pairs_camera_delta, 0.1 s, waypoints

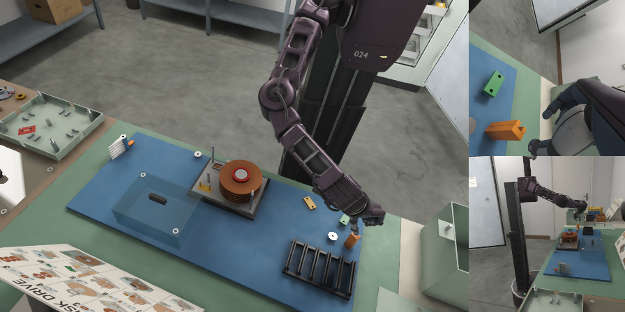R 329 183 772, 14 85 51, 84 -38 39, 18, tips 12 18 104, 13 61 106, 6 36 62, -9 34 55, -18 33 50. Base. Camera 799, 5 -67 -74

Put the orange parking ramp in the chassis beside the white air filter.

position x=-3 y=+21 z=+24 grip=-1 thumb thumb_x=+0 thumb_y=+0 thumb_z=+0 index index_x=+0 index_y=+0 index_z=+0 middle middle_x=+0 middle_y=+0 middle_z=+0 ring ring_x=+0 ring_y=+0 ring_z=-1 little little_x=+0 little_y=+0 little_z=+0 | base forward=+0 left=+0 turn_left=+0.0
